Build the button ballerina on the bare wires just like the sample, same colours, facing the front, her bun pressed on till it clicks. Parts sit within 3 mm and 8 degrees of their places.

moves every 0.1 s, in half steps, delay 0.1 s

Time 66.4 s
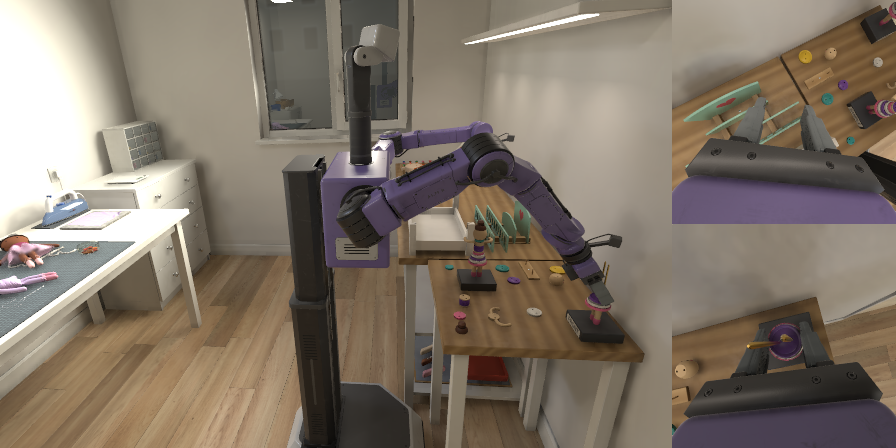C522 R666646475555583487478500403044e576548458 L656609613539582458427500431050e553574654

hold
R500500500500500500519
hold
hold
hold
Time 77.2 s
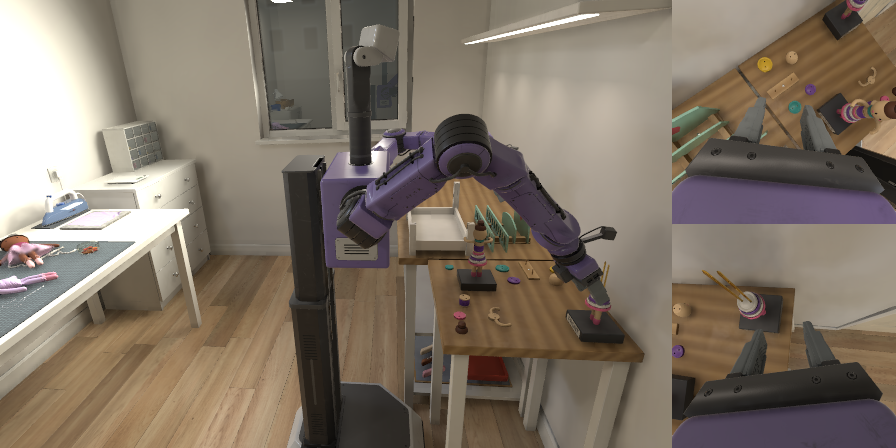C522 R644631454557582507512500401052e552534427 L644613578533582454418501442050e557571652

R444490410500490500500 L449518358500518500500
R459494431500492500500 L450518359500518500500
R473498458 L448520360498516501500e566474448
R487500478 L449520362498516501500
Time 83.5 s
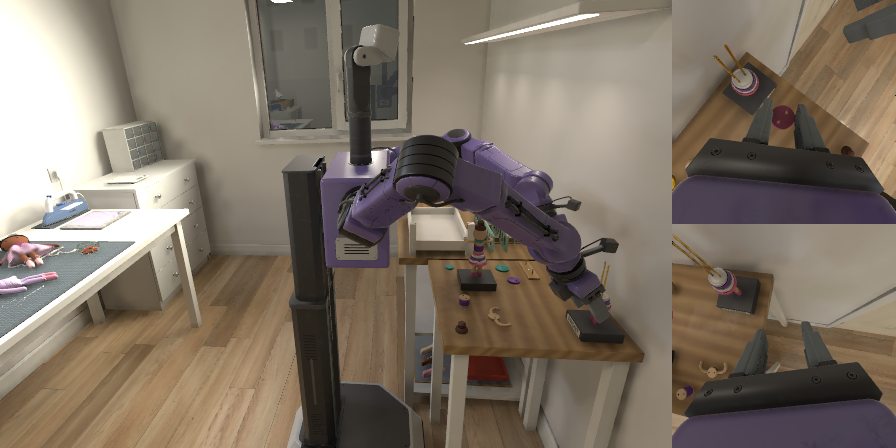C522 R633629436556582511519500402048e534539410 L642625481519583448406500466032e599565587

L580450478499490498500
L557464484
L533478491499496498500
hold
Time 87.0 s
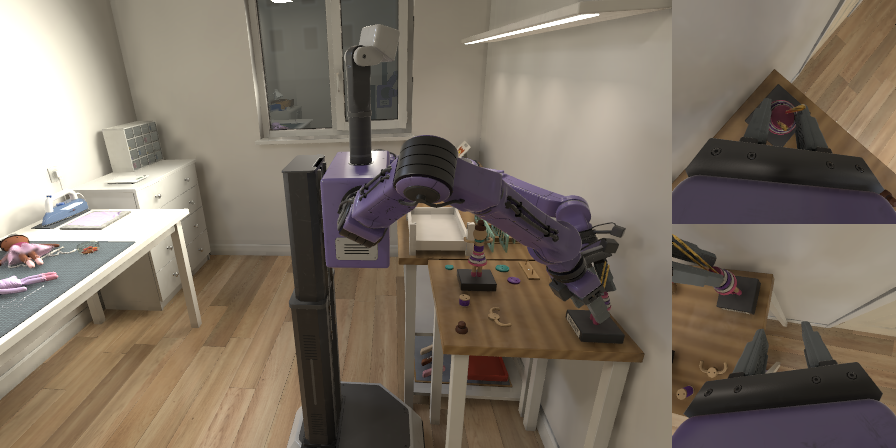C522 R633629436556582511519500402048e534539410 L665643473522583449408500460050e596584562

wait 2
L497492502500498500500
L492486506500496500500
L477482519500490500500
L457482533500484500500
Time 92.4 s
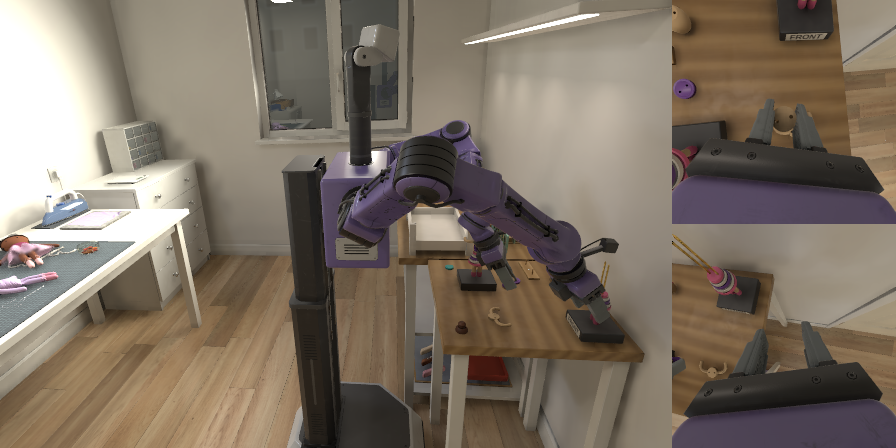C522 R633629436556582511519500402048e534539410 L620648498547586480459501409028e596558582

L613416442500518500500
L613416442499518498500
L613416442499518498500
L612416443499518498500
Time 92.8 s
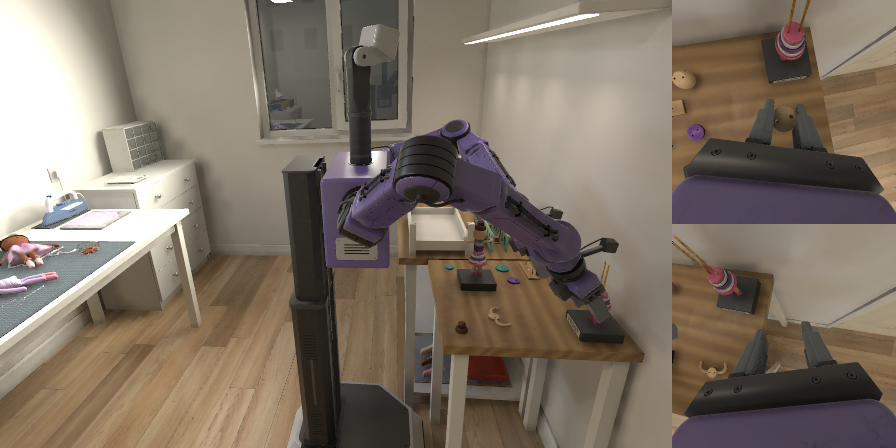C522 R633629436556582511519500402048e534539410 L638634489544586475451500413028e596557580

L605422448499516498500
L594430453499514498500
L572446464499512498500
L550462474
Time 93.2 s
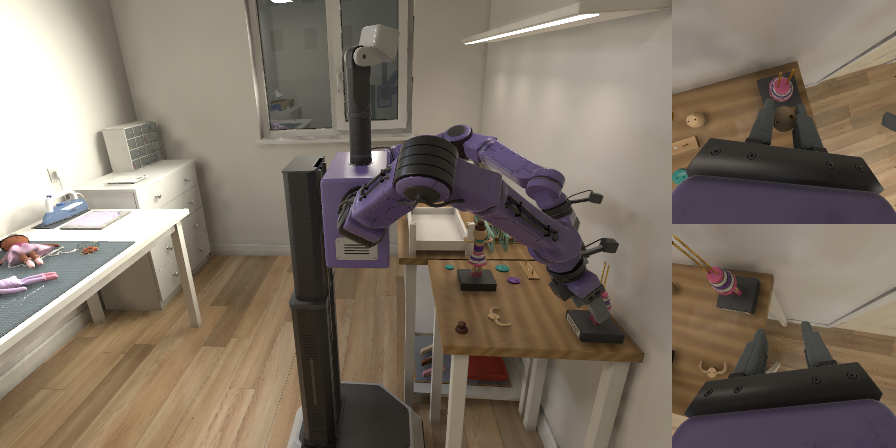C522 R633629436556582511519500402048e534539410 L655622481542586471443500418028e596561571

L528478485
hold
hold
hold
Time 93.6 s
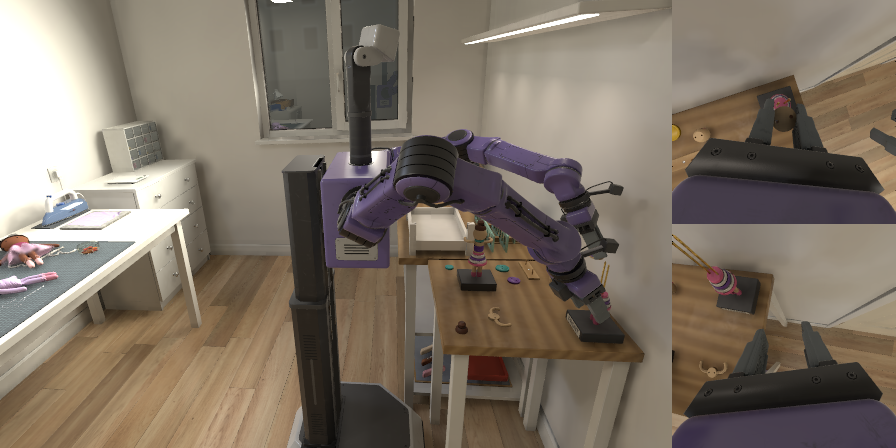C522 R633629436556582511519500402048e534539410 L661617477541586469441500419028e595563566

hold
L508502494
L516502488500502500500
L525506480
L527510479
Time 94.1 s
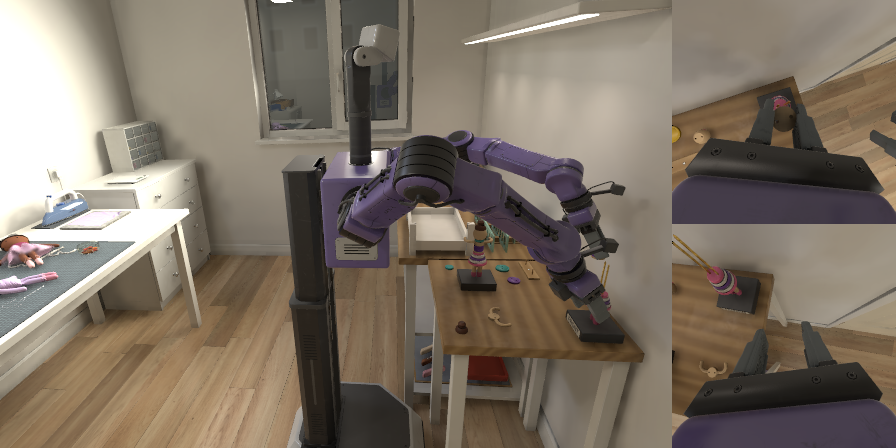C522 R633629436556582511519500402048e534539410 L662617477541586469440500420028e595564564

L522514482
L513516491
L505514497
L501512502
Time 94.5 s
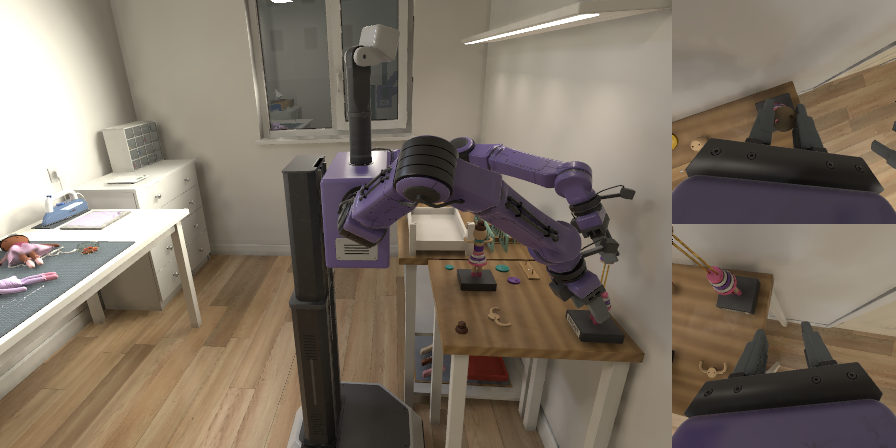C522 R633629436556582511519500402048e534539410 L666619474541586469440500420028e593568558

hold
hold
hold
hold
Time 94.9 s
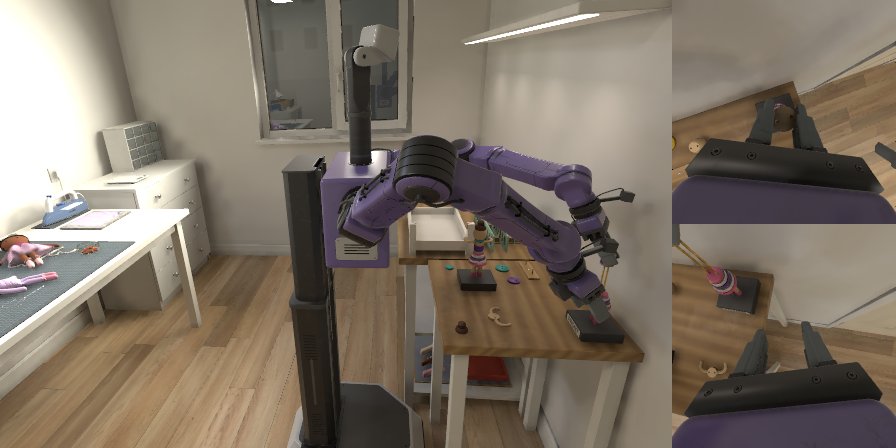C522 R633629436556582511519500402048e534539410 L666620474541586469440500420028e594568558

L500514500
L500530500
L500560500
L500580500
L500592500
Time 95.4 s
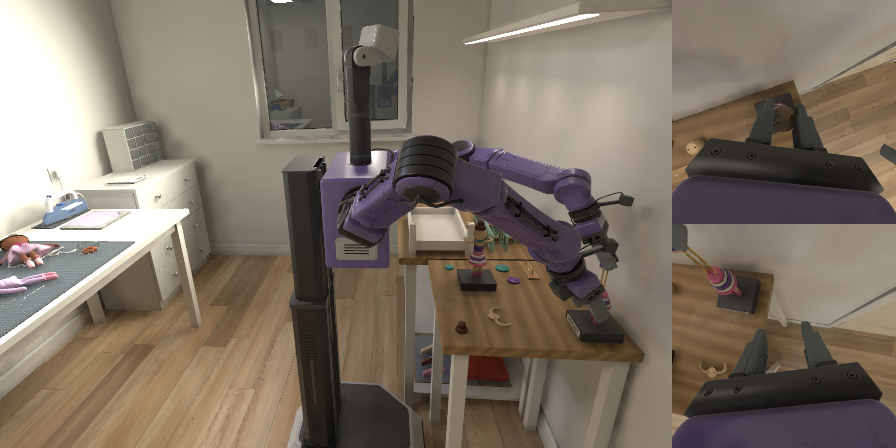C522 R633629436556582511519500402048e534539410 L666624474541586469440500420028e594570558

L500588500
L500566500
L500544500
L498522501
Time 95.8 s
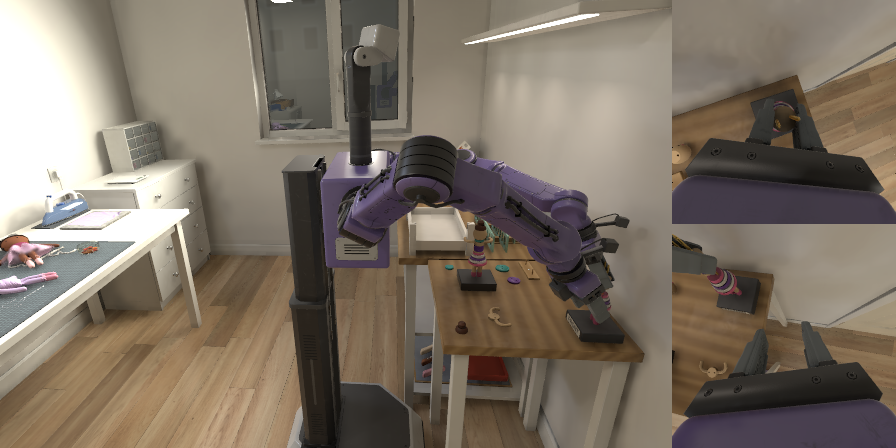C522 R633629436556582511519500402048e534539410 L666638474541586469440500420028e594577557

hold
hold
hold
L500500500
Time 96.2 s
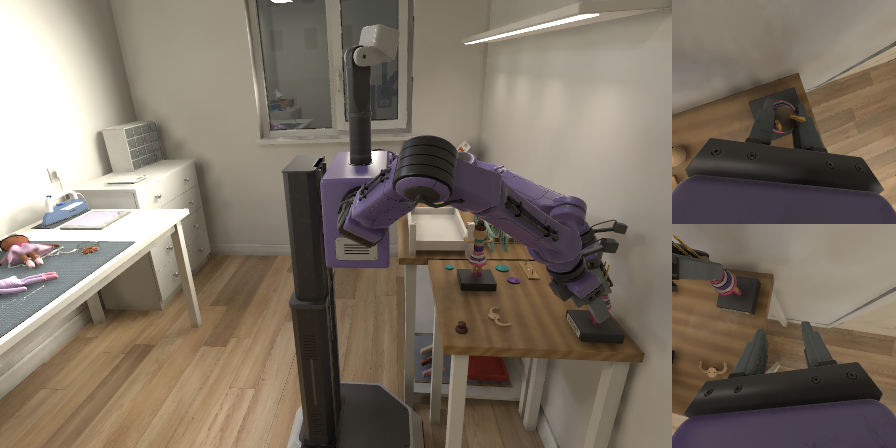C522 R633629436556582511519500402048e534539410 L666641474541586469440500420028e594579557

hold
hold
L500500500500500500518
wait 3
R498500504500498500500 L498494501
R496504508500494500500 L498482501
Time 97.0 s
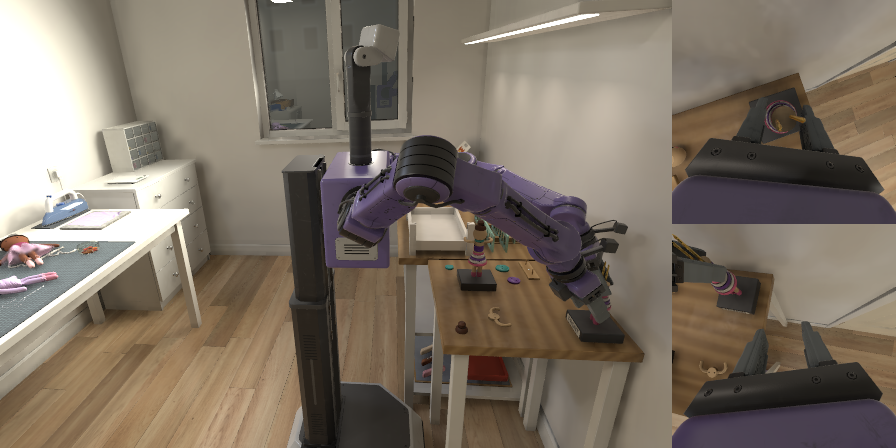C522 R633629436556582511519500402048e534539410 L666641474541586469440500420046e594579557

R492508520500486500500 L495466511500498500500
R487516531500476500500 L490450527500494500500
R482522544498466501500 L478444552500490500500
R478528555500456503500 L464444581500484500500
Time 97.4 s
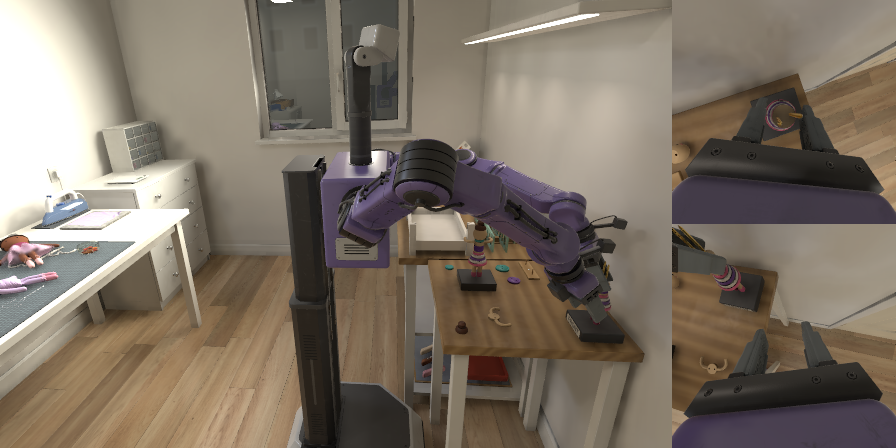C522 R632630438556582514525500403048e534540408 L666637475542586469441500420046e595576560

R473530563500452503500 L458450608499478498506
R473532566500448503500 L461458628499474498500
R471532567498448501500 L469464640499472498506
R470534565498448501500 L483468646500472500500e485438621
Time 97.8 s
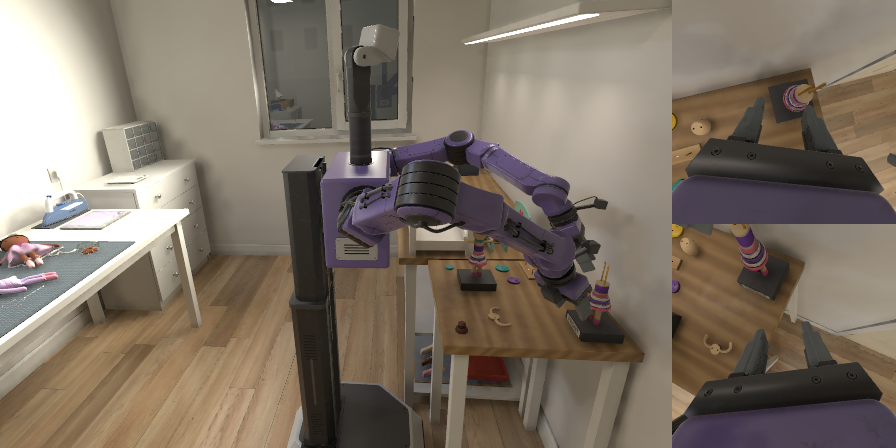C522 R628635447549583527547500412048e534548404 L660628489546585473449500414052e597563577

R470532565500448500500 L497470649500472500500
R470532565501448502500 L508472654500472500500
R470532565501448502500 L513472654499472498500
R469534563498448501500 L516470655499472498500
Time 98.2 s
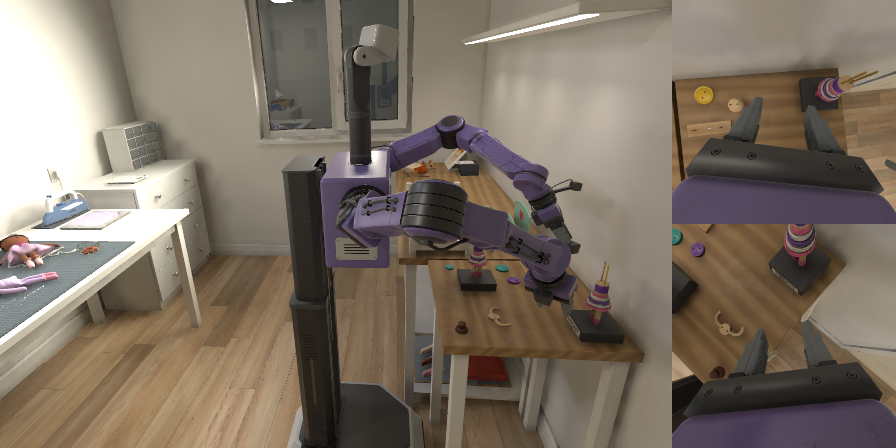C522 R624640457539583539570500429048e536555401 L659623512550584480462500407059e595554595

R469534563498448501500 L516470655500470497500
R469534563498448501500 L516470655502470499500
R469532563498448501500 L513470654502470499500
R469534561498448501500 L513468654502472499500
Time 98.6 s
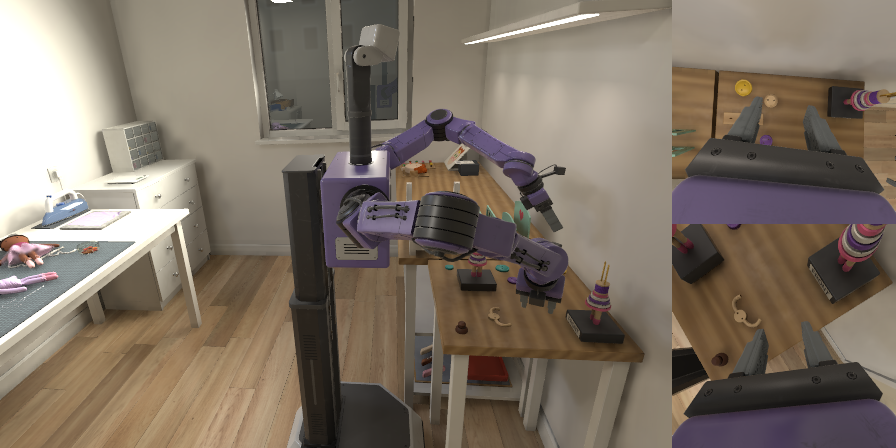C522 R619645467526584547587500451048e542559402 L661619536554583487477500403059e589551612

R469532561500448500500 L513468654500472497500
R469534561500448500500 L515468656500472497500
R469532561500448500500 L514470649500472497500
R467534560498448501500 L513472637500474497500
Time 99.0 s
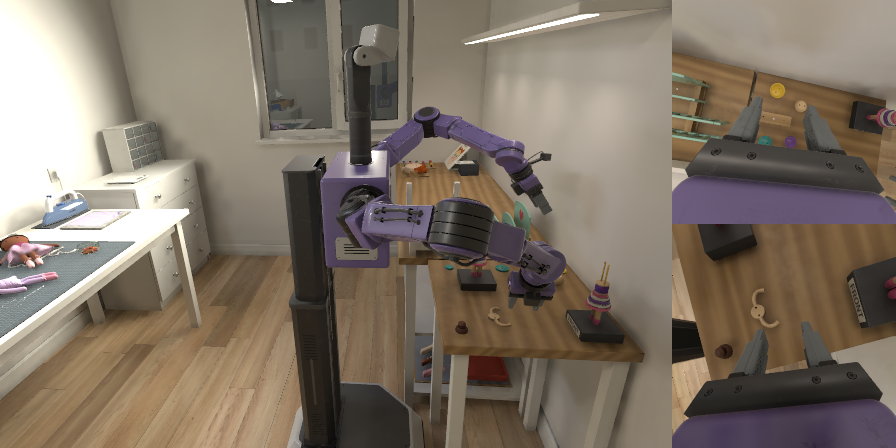C522 R614651477512585552597500478048e549563405 L663614560556583495492500400059e581550626

R468532559497448500500 L509478614500478500500
R468534559497448500500e556516541 L507484586500484500500
R470532555499450498500e550512540 L505488553500490500500
R472530551500454500500 L502494528
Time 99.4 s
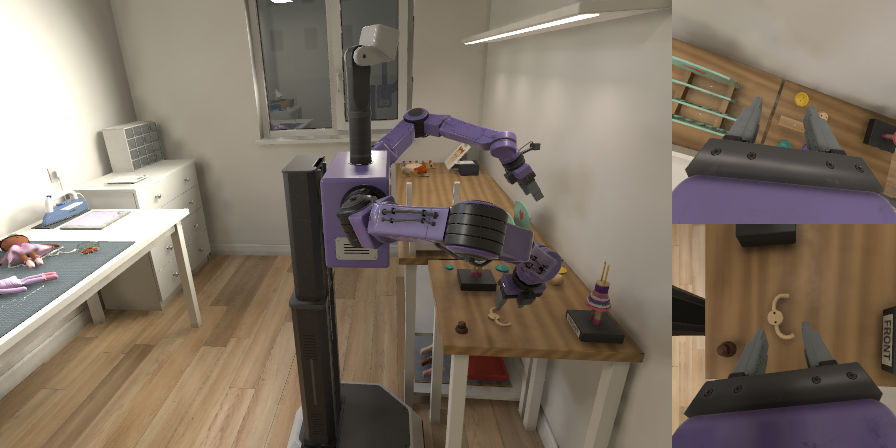C522 R609656486497585552600500506048e557566410 L665610579557582502504499400059e573552635

R477524541500464500500
R484518529500474500500
R490510517500484500500
R494504509
